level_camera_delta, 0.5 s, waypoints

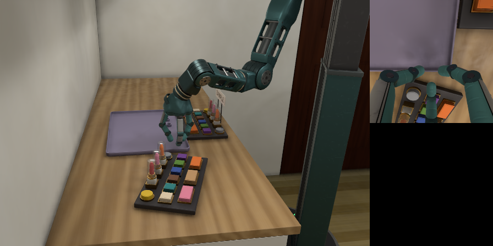R -17 460 1001, -1 100 0, 94 0 -35, 29, tips 0 -23 152, 20 11 152, -20 11 152. Base. Camera 510, 1 37 93, 100 -2 0

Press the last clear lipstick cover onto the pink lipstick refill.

R499524498501501499499t500502500i499500500m501499500 B500500500
